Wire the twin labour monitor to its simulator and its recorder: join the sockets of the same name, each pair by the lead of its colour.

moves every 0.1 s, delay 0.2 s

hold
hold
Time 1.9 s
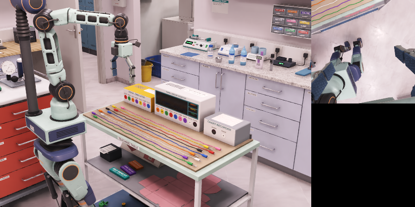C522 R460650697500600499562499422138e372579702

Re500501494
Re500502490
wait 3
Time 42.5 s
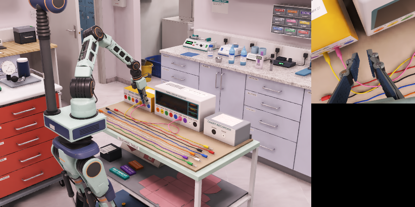C522 R487737842526595516552500415023e414614792

R540501447500522499500
R540501448499523499500
R540501449499524499500
R539502448500524499500
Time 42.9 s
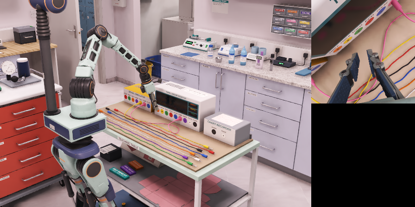C522 R503738819530595507523500403023e420614790

R538502448500524500500
R539501447499524500500e522517505
R539501448499524499500
R539501448499523499500
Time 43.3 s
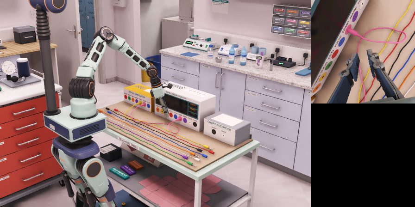C522 R520738797531595496487500401023e430619791

R540500448499522499500
R539501448500521499500
R539501448500521499500e535522493
R539501448499519499500e536524490
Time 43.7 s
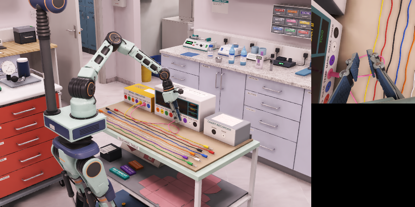C522 R537738774529595484454499411023e444627790

R539501449499517499500e538523485
R539503448500514499500e540521479
R537508450500508499500e539520475
R533514455500504499500
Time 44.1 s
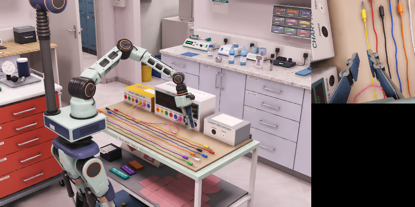C522 R554739751524594477431499427023e461637783

R526521465
R518524477
R510521488
R504514495
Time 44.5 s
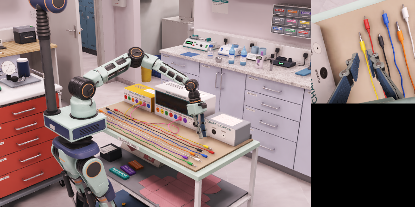C522 R566746733522594475427499432023e474645773

R501507499
hold
hold
hold
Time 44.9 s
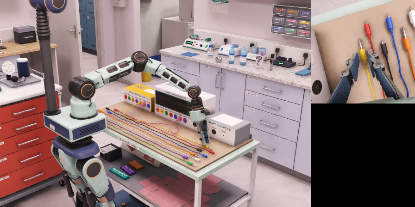C522 R568752731523594475427500431023e476648772

R500500501
R501503501
R502505500
R502506499
R501506500
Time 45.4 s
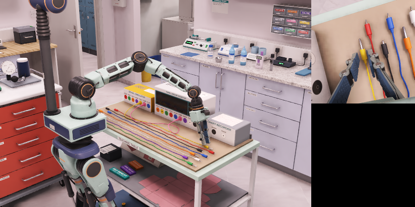C522 R569752731523594475427500431023e476649772

R500506500
R500506500
R500505500
R500505500
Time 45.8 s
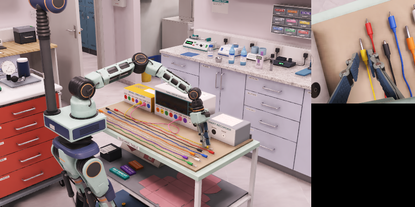C522 R569755731523594475427500431023e477650771

R500506501
R500506501
R500500500
R500500500500500500500
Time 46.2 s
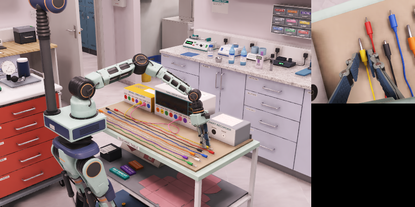C522 R569757731523594475427500431023e477651771

hold
hold
hold
hold
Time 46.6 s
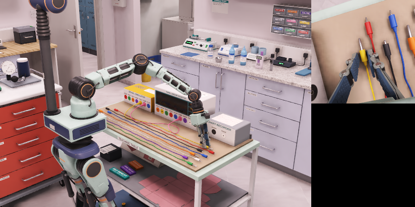C522 R569757731523594475427500431023e477651771

R501500501500500500477
hold
hold
hold
hold
